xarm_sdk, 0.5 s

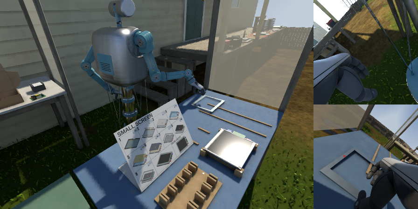R 365 -544 905, 13 -6 -99, -10 -99 5, 22, tips 16 21 106, 17 72 107, 7 44 74. L 90 256 733, 0 0 -100, -98 21 0, 40, tips 15 -19 125, 21 -75 125, 4 -75 126. Base. Camera -843 -1042 1552, 67 55 -50, 62 -79 -4
right.set_servo_cartesian([365.0, -544.3, 904.8, 177.2, -7.7, -5.2])
right.set_gripper_position(192)
right.move_thumb(16.4, 21.2, 106.1)
right.move_index(16.7, 72.1, 107.3)
right.move_middle(6.6, 43.7, 74.3)
left.set_servo_cartesian([90.3, 255.8, 733.4, 180.0, 0.1, -102.4])
left.set_gripper_position(358)
left.move_thumb(15.2, -19.1, 124.6)
left.move_index(21.0, -74.5, 124.9)
left.move_middle(4.2, -74.5, 125.5)
base.move(0.0, 0.0, 0.0)

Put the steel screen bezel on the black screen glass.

right.set_servo_cartesian([365.0, -545.6, 885.0, 177.2, -7.9, -5.6])
right.set_gripper_position(196)
right.move_thumb(16.4, 21.1, 106.1)
right.move_index(16.0, 72.9, 107.1)
right.move_middle(6.7, 43.7, 74.0)
left.set_servo_cartesian([90.4, 255.6, 733.5, 180.0, 0.1, -102.4])
left.set_gripper_position(361)
left.move_thumb(15.4, -18.9, 123.8)
left.move_index(21.0, -74.3, 124.8)
left.move_middle(4.2, -75.0, 125.0)
base.move(0.1, -0.1, 0.0)
